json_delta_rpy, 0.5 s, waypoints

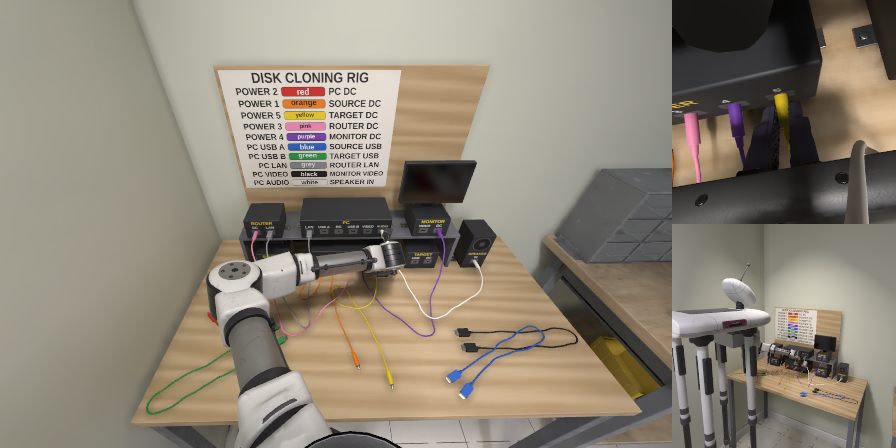R 847 -23 47, 59 11 -80, 18 -98 0, 10. Base. Camera 254 14 672, 78 13 -61, 16 -99 0

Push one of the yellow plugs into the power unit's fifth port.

{"arm": {"position": {"x": -1.3, "y": -0.1, "z": -0.2}, "rotation": {"roll": -0.3, "pitch": -1.1, "yaw": 0.0}, "grip": 0.21}, "base": {"forward": 0.6, "left": 0.0, "turn_left": 0.0}}
